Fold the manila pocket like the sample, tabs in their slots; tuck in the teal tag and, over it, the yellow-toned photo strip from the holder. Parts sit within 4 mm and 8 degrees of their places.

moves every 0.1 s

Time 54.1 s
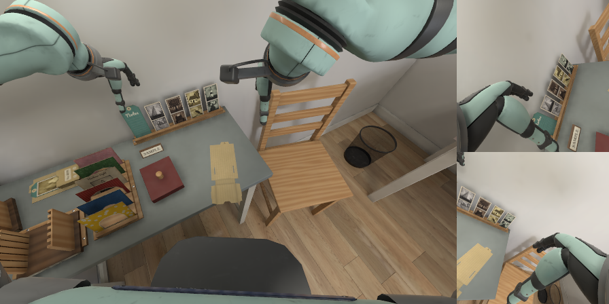C557 R518564321500600500504500600080t513490603i518589604m503590605e594521297 L438578342500600499497500400081t513510603i518411604m503410605e379538273 E502552

hold
hold
hold
hold
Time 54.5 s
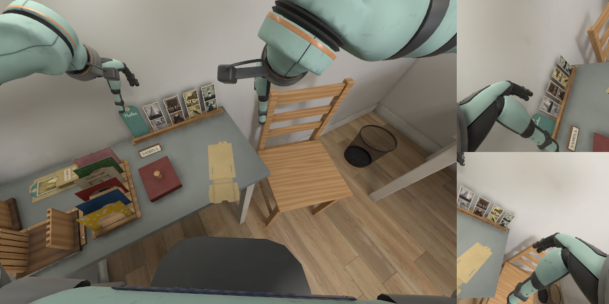C557 R516564321500600500504500600080t513490603i518589604m503590605e590521298 L437577342500600500497500400081t513510603i518411604m503410605e375538274 E502552

hold
hold
hold
hold
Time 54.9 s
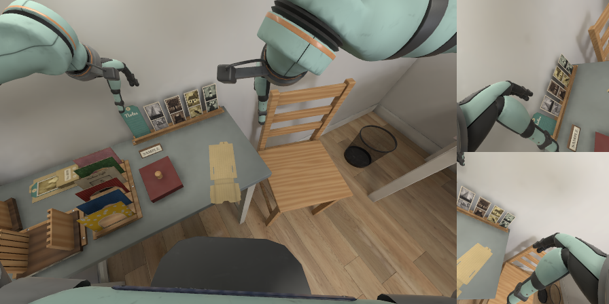C557 R517564321500600500504500600080t513490603i518589604m503590605e591521298 L437577342500600500497500400081t513510603i518411604m503410605e377538273 E502552

R502499498
R499501498499499501500
R496504496497498503500
R493508492494497505500e503507501
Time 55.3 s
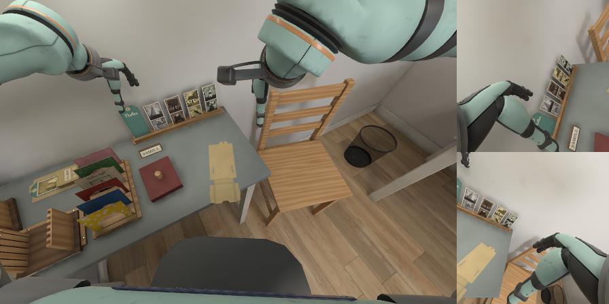C557 R515566320497600496501504600080t513490603i518589604m503590605e591523298 L437577342500600500497500400081t513510603i518411604m503410605e376538273 E502552

R490513487490496507500e502507501
R486515482486496511500e503514503
R481517477483496515500e506519503
R477516471479495518500e504522503
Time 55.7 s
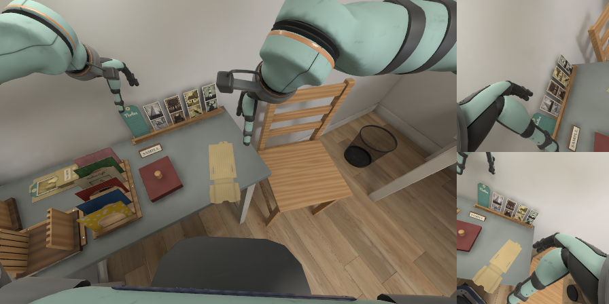C557 R507573311480594473492526596080t513490603i518589604m503590605e592528299 L437577342500600500497500400081t513510603i518411604m503410605e376538273 E502552

R474513466475496522500e506527502
R471507462471499526500e507530501
R469497459467502529500e509530499
R469486461462506532500e510534497
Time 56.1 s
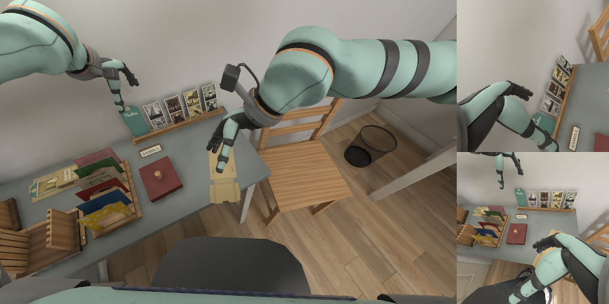C557 R492574293449558437475560576080t513490603i518589604m503590605e595540300 L437577342500600500497500400081t513510603i518411604m503410605e376538273 E502552

R470473468457510534500e509537496
R474462479452514535500e510540494
R482454496448519535500e510541490
R490451513444522534500e509541488
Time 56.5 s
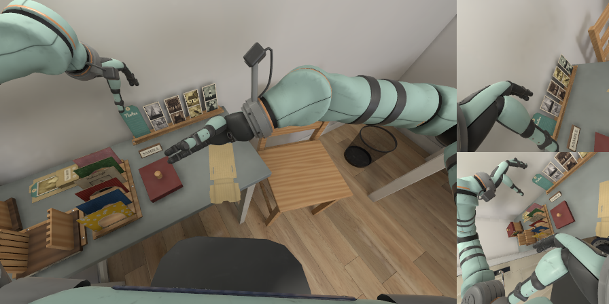C557 R481554288423474441450581531080t513490603i518589604m503590605e599555297 L437577342500600500497500400081t513510603i518411604m503410605e376538273 E502552

R497454525439522531500e505541488
R503463535435521527500e500540489
R510478545433521524500
R515499552431520521500e498540486
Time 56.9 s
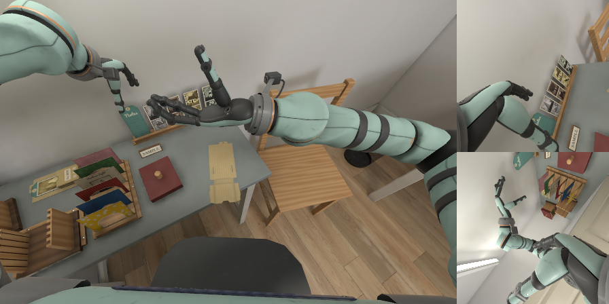C557 R483540308438425523422558478080t513490603i518589604m503590605e600570293 L437577342500600500497500400081t513510603i518411604m503410605e376538273 E502552

R519520553431520517500e497538484
R521541546433520513500e497535483
R522558533434519509500e497533482
R521568517437517505500e497531481
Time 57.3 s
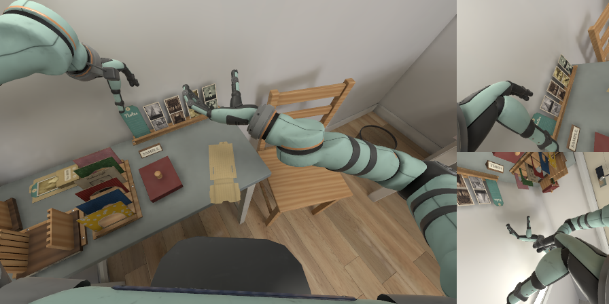C557 R493562329465480592406512467080t513490603i518589604m503590605e599585285 L437577342500600500497500400081t513510603i518411604m503410605e376538273 E502552

R519572501441514502500e496528481
R517571487446512499500e496525481
R516565475451510496500e496521482
R515556466455508495500e496518484
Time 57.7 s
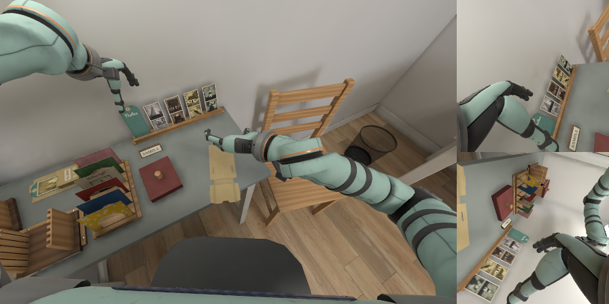C557 R501595321482554582402493483080t513490603i518589604m503590605e597597276 L437577342500600500497500400081t513510603i518411604m503410605e376538274 E502552

R513546462461506494500e496516485
R512538462466503493500e496514486
R511529464471501493500e497511488
R510522467477500494500e497509490
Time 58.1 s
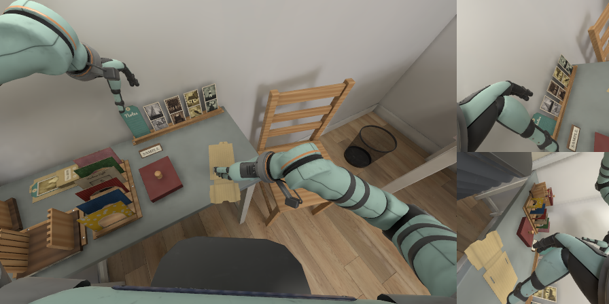C557 R506613304492587548401496490080t513490603i518589604m503590605e596604269 L437577342500600500497500400081t513510603i518411604m503410605e376538274 E502552

R509515472482500495500e498507492
R507509478486500496500e498505494
R505505485491499497500e498503496
R503502492495499498500
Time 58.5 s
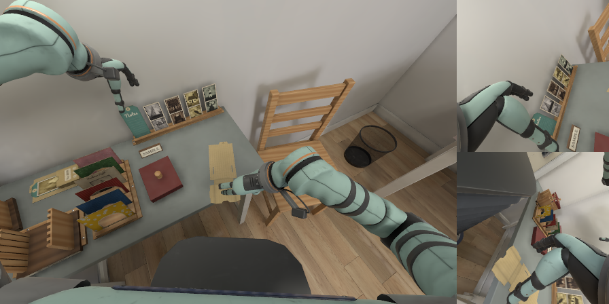C557 R509617296496595532401500490080t513490603i518589604m503590605e595607266 L437577342500600500497500400081t513510603i518411604m503410605e376538274 E502552

R501500497
hold
hold
hold
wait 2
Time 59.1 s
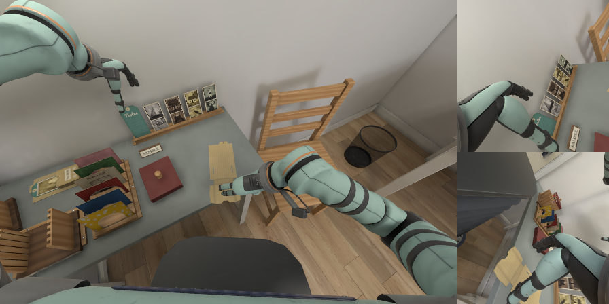C557 R509617295497595530401500490080t513490603i518589604m503590605e595606266 L437577342500600500497500400081t513510603i518411604m503410605e376538274 E502552

R501498498
hold
hold
L502500498500501500500m500501500
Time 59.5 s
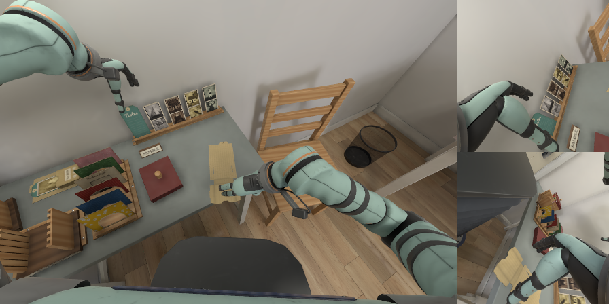C557 R509617295497595530401500490080t513490603i518589604m503590605e595606266 L437577342500600500496500400081t513510603i518411604m503410605e376538274 E502552

R500501498t500505501i500495501m500495500 L510506496499505498500t500494501i500506501m500506500
R499504498501500501500 L518512494497510496500t500489501i500511501m500512500
R499507498m500495500 L524517492497514495500t500489501i500512501m500512500
R499508497501500500500t500505501i500497501m500499500 L528520490496516495500t500488500i500511500m500512500
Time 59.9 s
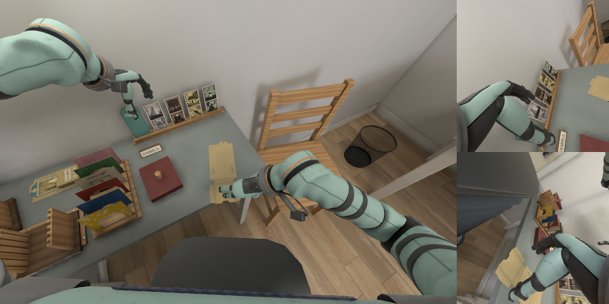C557 R509620294497595531401500490077t513495604i518584605m503585605e595608264 L445584339505600495479496402065t513500605i518423606m503422605e377542275 E502552

R498508497t500501500i500499500m500499500 L530521490496516495500t500489500i500511500m500512500
R497509497501500500500 L530521490496516494500t500489500i500510500m500511500
R498510496 L530522490496517494500t500490500i500506500m500504500
R498511496502500500500i500501500 L530521490496517494500t500499500i500501500m500501500
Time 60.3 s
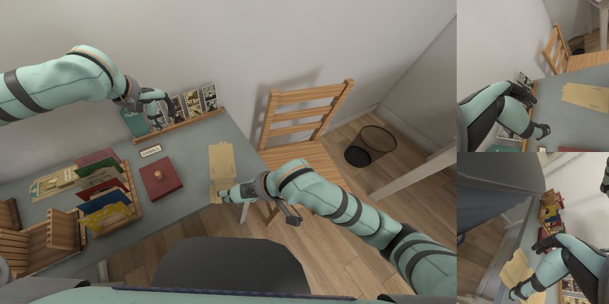C557 R507625293497594533401500490075t513495604i518583605m503584605e594610261 L459595335511598486455493411042t513487605i518433606m503433605e380550280 E502552

R497512497e496509486 L529521490496516494500t500499500i500502500m500501500
R497513497501500501500 L529521490496516494500t501486498i500512498m500507499
R497513496501500501500 L530521490496517494500t500499500i500501500m500502500
R497513496 L530522490496517494500
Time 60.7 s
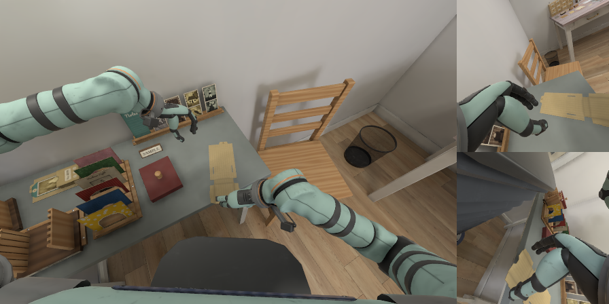C557 R506631292496594534401500490076t513495604i518584606m503584605e592614255 L472605331515596476433492426032t513482604i518438605m504436605e385561286 E502552

R497511496502500500500 L530522491496516494500
R498510497 L529521491496516494500
R498509497 L528522490496516494500t500501500
R498509497501500500500 L527524490496516494500
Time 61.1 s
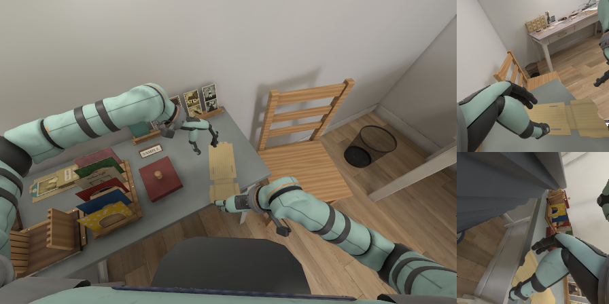C557 R505636291496593536401500490076t513495604i518584606m503584605e592615251 L485615327517593466416495446040t513487605i518434606m503435605e394572291 E502552

R498508497 L524526490496516494500
R498507498501500500500 L520528490496517494500
R498505498 L515531491497516494500
R499504498 L511533490497515494500
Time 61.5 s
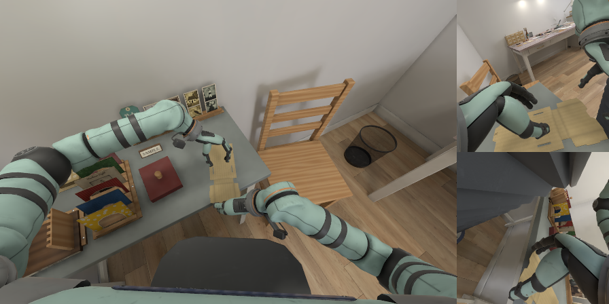C557 R504640291496593537401500490076t513495604i518584606m503584605e591616249 L493629323515589456405501469040t513487605i518434606m503435605e405583292 E502552

R499504498501500501500 L507528491497513496500
R499503498 L505521493498510497500
L503510496499505498500
L501502498
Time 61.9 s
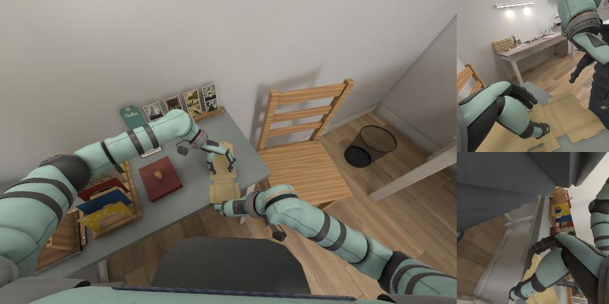C557 R503641291496593538401499490076t513495604i518584606m503584605e591617247 L495637320513586451402504480040t513487605i518434606m503435605e411590292 E502552

R500499499
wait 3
L500498500
L499497499
hold
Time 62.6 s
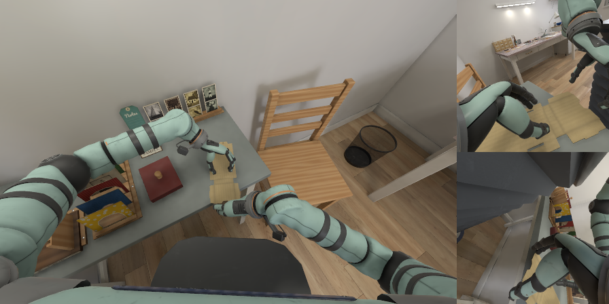C557 R503641291495593538401499490076t513495604i518584606m503584605e591617247 L494637320513586452402504480040t513487605i518434606m503435605e411590292 E502552

L500498499
hold
hold
R500511500500501499500 L501507499500501502500
R500522501e497504492 L501514499500501504500
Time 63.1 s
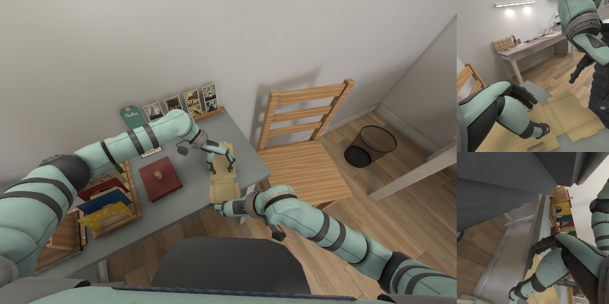C557 R503643291496593537400500490076t513495604i518584606m503584605e591617246 L494638320512587451402503481040t513487605i518434606m503435605e412590292 E502552

R500517503e498503495 L501512499499501504500
R500507504e498501502 L501507500499500504500
R500501503e499499503 L500503500
R500497502e499499503 L499501499500500501500
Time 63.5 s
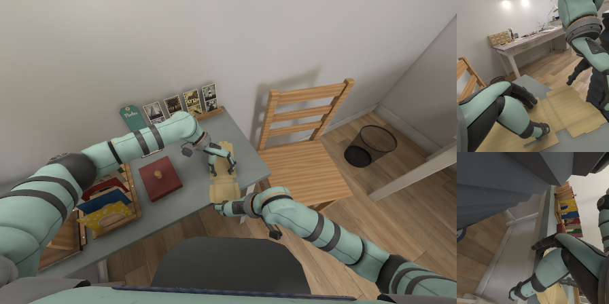C557 R503648292497593537400500490076t513495604i518584606m503584605e590618246 L495642320508586450402498481039t513487605i518434606m504435605e414590293 E502552

R499486502 Lm499499501
R499474504 Lm499499501
R499468510
R498467517 Lm498499501
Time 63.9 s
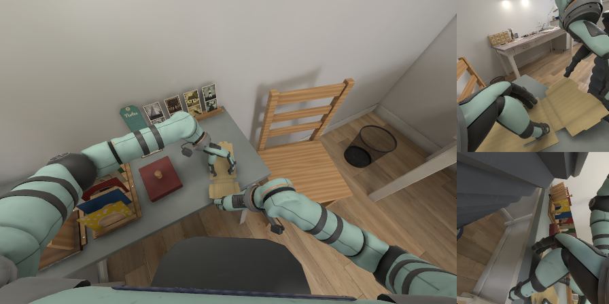C557 R503639295497593538400500490076t513495604i518584606m504584605e589616252 L495642321508586450402498481040t513487605i518434606m504435605e414590293 E502552

R497472526
R497478532e492489532 Lm498498501
R497484532m499499500e491490527
R497489530500500500500e492491523
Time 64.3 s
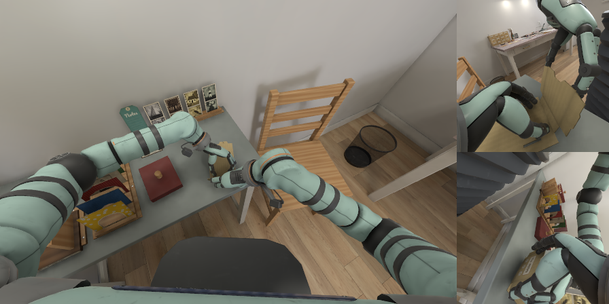C557 R502629308497593537400500490076t513495604i518584606m504584605e587612265 L495642320508586450402498481040t513487605i518434606m504435605e414590293 E502552

R497495528
R497499524 L500501499500499502500
R499499511 L501501498499494504500
R501499495 L501500497498488506500m498497502
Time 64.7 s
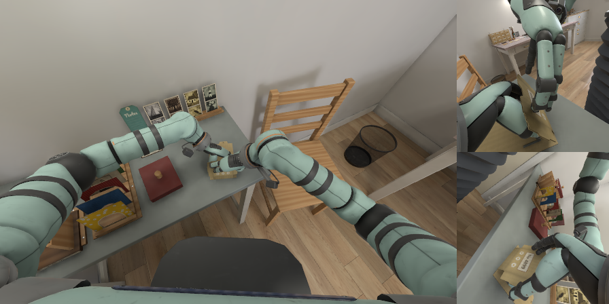C557 R501628317497593537400500490075t513495604i518584606m503583605e584609271 L495641320508586450403496478039t513487605i518434606m504435605e414590293 E502552

R503500477 L501500496499484505500
R504502465 L501501495500482503500
R503505466e506510477 L500502494502484498500
R502508474e503509479 L499504494504487493500t502500500m498496502
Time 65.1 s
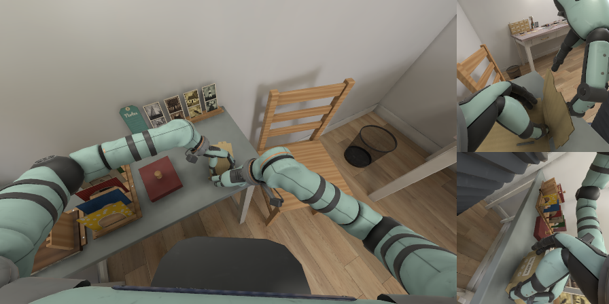C557 R502630306497593538400500490075t513495604i518584606m503583605e587612263 L496641319518587454411494455040t512487605i518434606m503435605e407590290 E502552

R501507485m501501500e502506486 L498504495506490491500
R500506495 L498505496506494490500m499496501
R500501507 L499505497504497493500
R499497515
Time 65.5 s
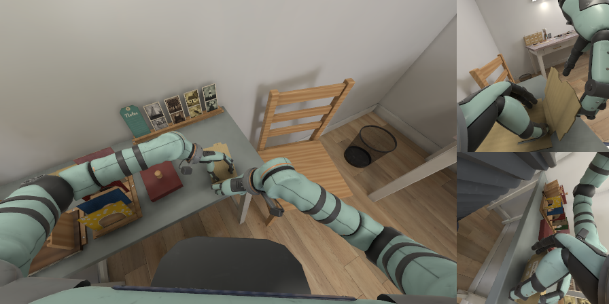C557 R502632303497593537400500490076t513495604i518584606m504584605e588614261 L496642319534587463416510447040t513486604i518434606m503433606e403595282 E502552

R499496517 L500503498500499499500t501501500m500499500
R499498514m499500500
R500499506
R501501496 L501502498500501502500t499502500m500501500
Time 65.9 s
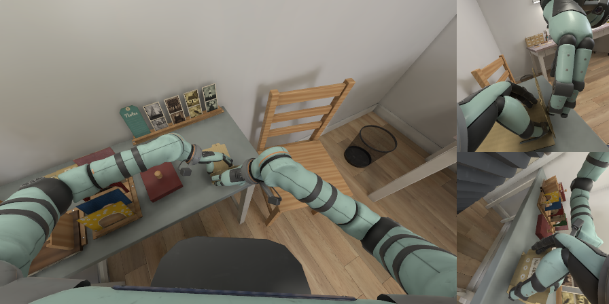C557 R502632309497593537400500490076t513495604i518584606m504584605e587612264 L496642318535586464417511446040t514486604i518434606m503432606e402596281 E502552

R501504489m499499500 L502500499497502506500
R502506487 L502499500493504510500t498502500
R502506492499500500500 L501497501494509510500m499502501
R501506497498500500500 L500496503497513507500t499500501m499502501
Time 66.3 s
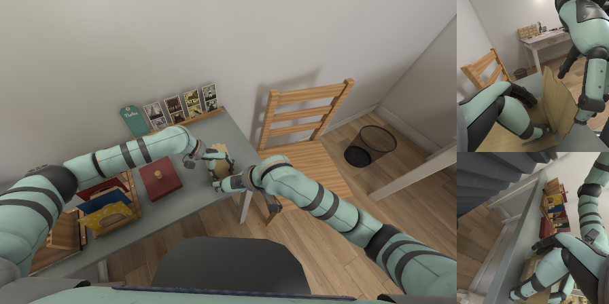C557 R502635305497593537400500490075t513495604i518584606m503583605e588613261 L496641319522587456412498452041t513488604i518434606m503433605e406591288 E502552

R499504501498500500500 L500492509503512503500
R499501504498500500500m501500500 L501488516510510499500t500499500
L502489522513509498500
L502494527514509498500
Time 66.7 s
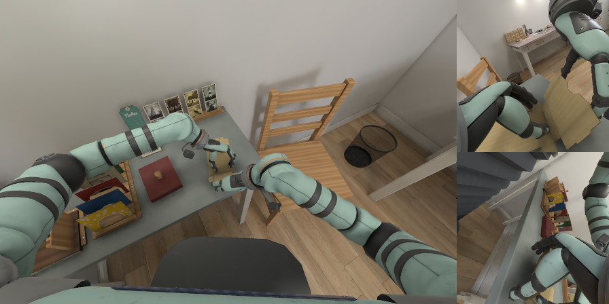C557 R502636305497594534400500490075t513495604i518584606m503583605e587613261 L496638324514591461406500466040t513487605i518434606m503434606e410589292 E502552

L502498529514509498500m501500499
L502501528513508499500
L502505524510506499500
L501507519507504499500
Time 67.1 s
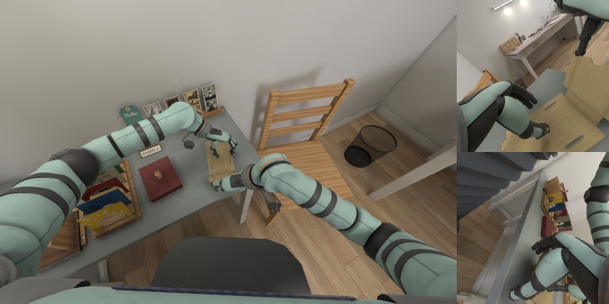C557 R502636305497594534400500490075t513495604i518584606m504583605e587613261 L496639339513597479402509480040t513487604i518434606m504435605e417589295 E502552

L500508511
L500507503
hold
hold
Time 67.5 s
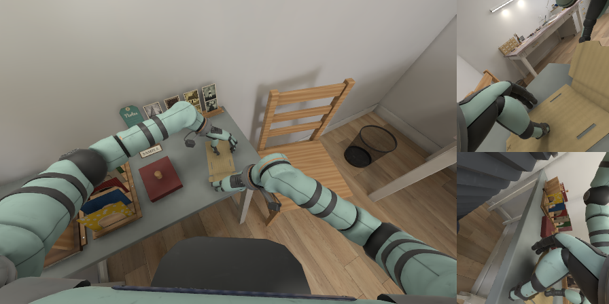C557 R502636306497594534400500490075t513495604i518584606m504583605e587613261 L496642342513597481402509482040t513487604i518434606m504435605e420590296 E502552

hold
hold
Lt499501500
R500498499500499500500 L500499498
R500497499 L500495498
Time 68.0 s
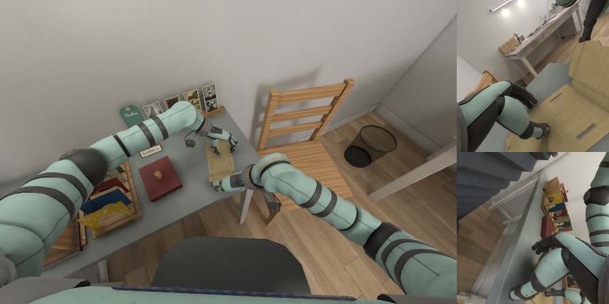C557 R502636306496594534401500490075t513495604i518584606m504583605e587613262 L496642342512598482402509482040t513487604i518434606m504435605e420590296 E502552

R501497500501498500500 L499492494497499500500
R501496499501497500500 L497491485492498500500
R501496498 L495493477488498500500
R501496499501498500500e499500500 L494497473485497500500
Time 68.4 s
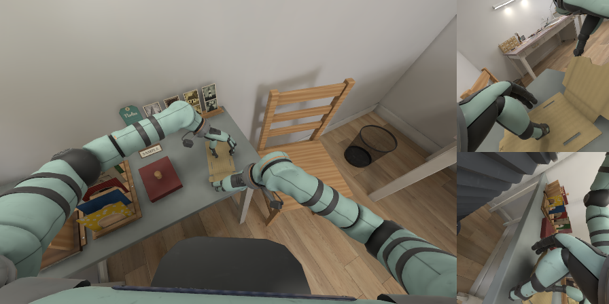C557 R502635305495594535401500487075t513495604i518584606m504583605e588612262 L495639336513595472402507479040t512487604i518434606m504435605e416589295 E502552

R501496499501498500500 L494501473484497500500
R500496499501498500500 L495505476485497500500
R501496500501498500500 L497506483489496502500
R501496499501498500500 L500506491492494507500
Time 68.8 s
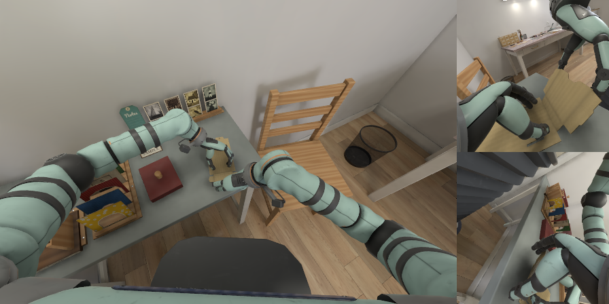C557 R502634306494593536401500484075t513495604i518584606m504583605e589612263 L493641327514588454404502473040t512487604i518434606m504435605e413590292 E502552

R501497499501498500500 L502504497495494508500
hold
Lm499499502
Lm499498502
hold
Lm498497502
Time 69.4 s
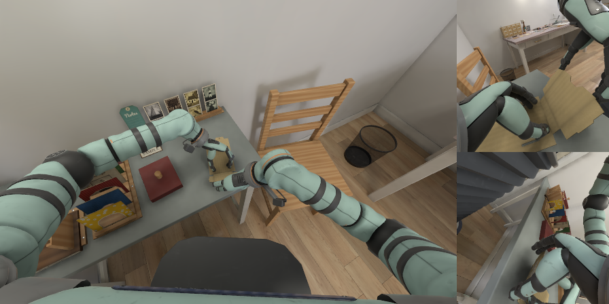C557 R503633306494593537402500482075t513495604i518584606m504583605e589611263 L494642326511586450406493467040t512487604i518434606m504436604e413589294 E502552

L499503498
R500498501 L500503498499497502500m498497503
R500496504 L500504497499491503500
R500495505500500501500 L500504497500488502500m498496503
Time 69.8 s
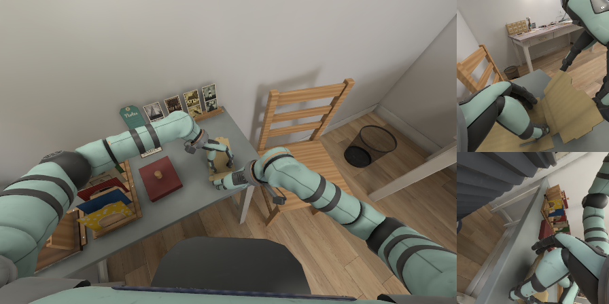C557 R503633307494593537402500482075t513495604i518584606m504583605e589611264 L494641326513586451408492461039t512487604i518434606m504436604e412589294 E502552

R499496504 L500505496500488501500m498495503
R499498503 L499505496502488499500m498494503
L499507495504488496500
R500500500 L499507495505490494500m498493503
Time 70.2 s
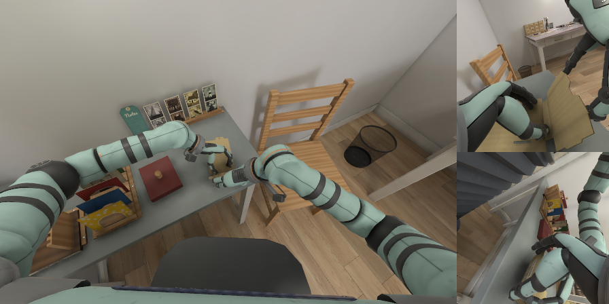C557 R502632308493593537402500482075t513495604i518584606m504583605e589611265 L495642325527587459418499443040t512488604i518434606m504437605e406591289 E502552

R500502499m499500500 L499508496506493493500m498492503
R500502503 L499508497505496494500t501499501
R498498512 L500508497503498497500m498492502
R497496517 L500507498501499499500m498495501
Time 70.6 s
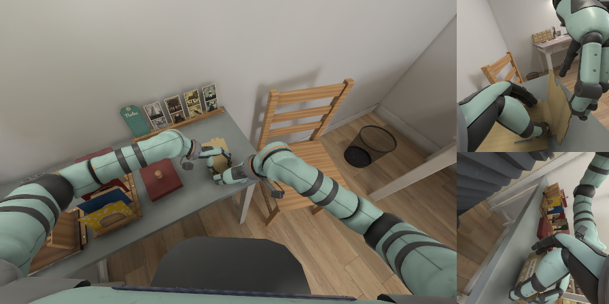C557 R502633312493593537402500482075t513495604i518584606m503583605e588610267 L495642325537587467421510439041t514485605i518434606m504430607e403594283 E502552

R497497516m500501500 Lm498498500
R498499510 Lt498502500m498501500
R500500501 Lt497503500m498502500
R502502493 L501505498498501503500m498504500
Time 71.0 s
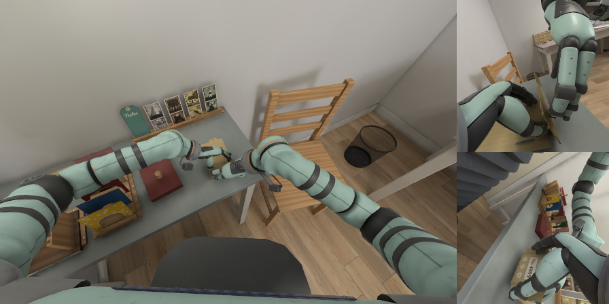C557 R501633314493593537402500482076t513495604i518584606m504584605e587609269 L495642324537587466421510439041t515485605i518434606m504428606e403595282 E502552

R503505488 L501504499494503508500t496504500m498505500
R502506489 L501502500492507511500m498506500
R501506495498500500500 L500500501494512509500t499501500m498507501
R500505500497500499500 L499496506499513506500t501499500m498507501
